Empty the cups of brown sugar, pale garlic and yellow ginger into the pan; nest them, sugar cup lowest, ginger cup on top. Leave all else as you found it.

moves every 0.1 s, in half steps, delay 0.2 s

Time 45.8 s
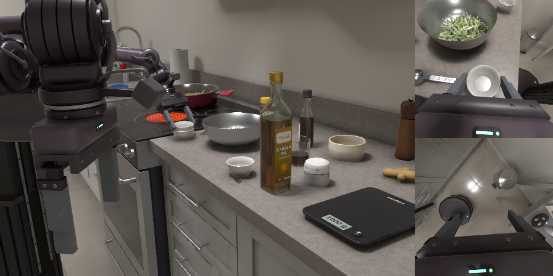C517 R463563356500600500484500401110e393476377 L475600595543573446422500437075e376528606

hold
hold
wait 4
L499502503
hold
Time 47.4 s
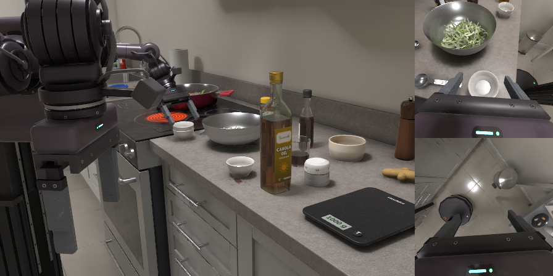C517 R463563356500600500484500401110e393476378 L477593594543573447422500437099e376528606

L563450420503504501500e552514532
L565462410501504502500e568518535
L563476405501502502500
L560486400503502501500
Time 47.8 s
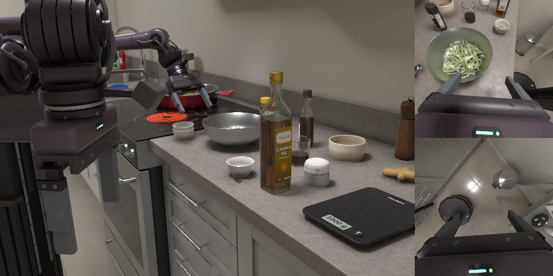C517 R463563356500600500484500401110e393476378 L489581579540575447420500440102e384529611

L554494397
L551500394499498498500
L546506392
L541510390497496499500
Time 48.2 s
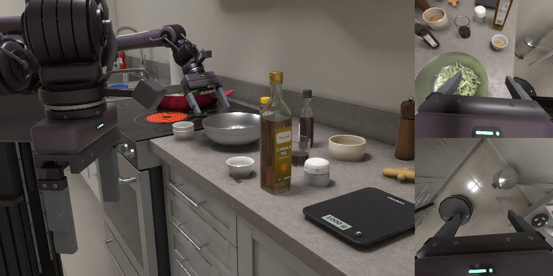C517 R463563356500600500484500401110e393476378 L502579556538576448419500441102e403529618

L536516389497494499500
L530520389497494497500
L523526392497492497500
L515528399496490495500
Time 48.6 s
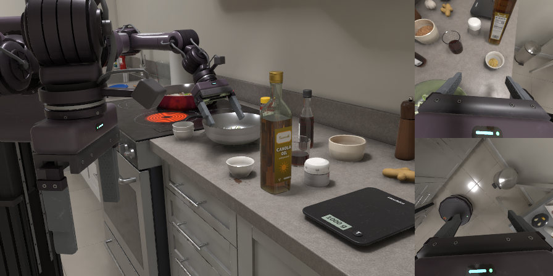C517 R463563356500600500484500401110e392476378 L511581532541575448421500438102e426526620

L506526423496492495500
L499520451497496497500e554496478
L499510479
L499502496
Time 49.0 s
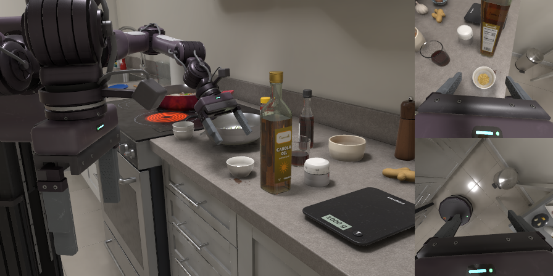C517 R463563355500600500484500401110e392476378 L514587512545573449425500434102e448525615

L497502503
hold
L499500503500498500500
hold
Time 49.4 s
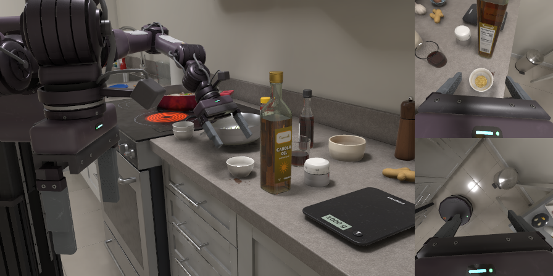C517 R463563356500600500484500401110e392476378 L514588510546572448425500434102e451525613

L502508499
L509522495500498500500
L512536493
L512548491500498500500
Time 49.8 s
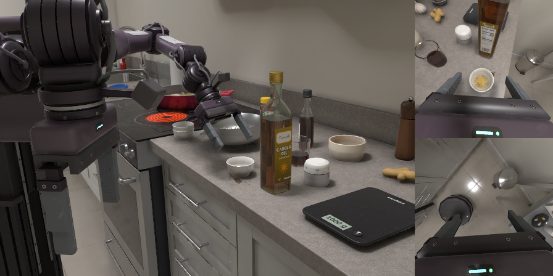C517 R463563356500600500484500401110e392476378 L515590510546572449426500433102e452525613

L511548494500496500500
L503542497
L500530500500500500460
L499518503500500500460
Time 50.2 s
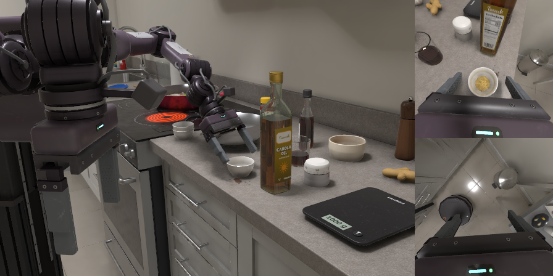C517 R463563356500600500484500401110e392476378 L518600508547573450428500431102e457527611

L499510503499500498460
hold
L498500501500500500460
L498498501500500500460
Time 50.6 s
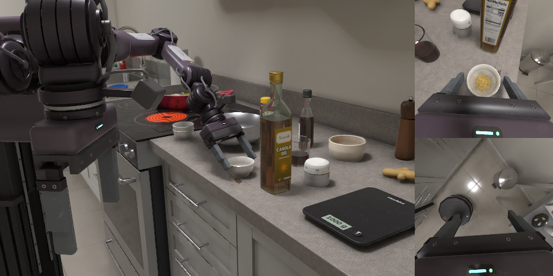C517 R463563356500600500484500401110e392476378 L518604508548572450427500431083e458529610

L498498501500500500490
L498498501500500500490
L498498501500500500490
hold
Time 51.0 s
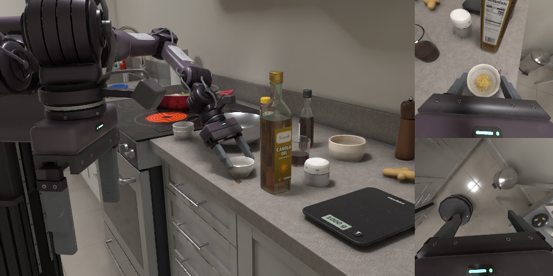C517 R463563356500600500484500401110e392476378 L518604508547573450427500431073e458529610

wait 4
L498486505
L500470511500498500500
L502450523500496500500
L503436537500494500500
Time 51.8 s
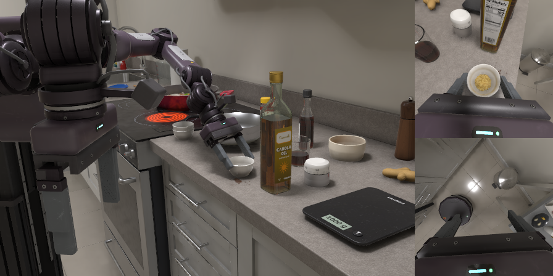C517 R463563356500600500484500401110e392476378 L518603508547573450427500431073e458529610

L505428560500490500500
L506426583500486500500
L506434600498482501500
L503444609498480501500
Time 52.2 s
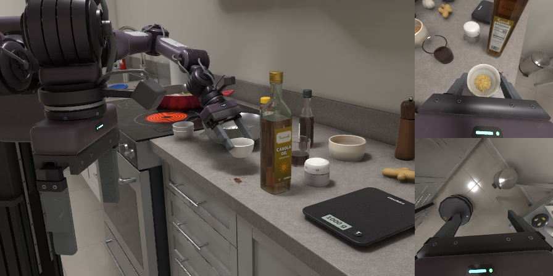C517 R463563356500600500484500401110e392476378 L519590516550573453431500428073e449526615

L501452614500480500500
L500460617502480499500e412516509
L498466618500480500500e416522503
L494470619500478500500e425522497
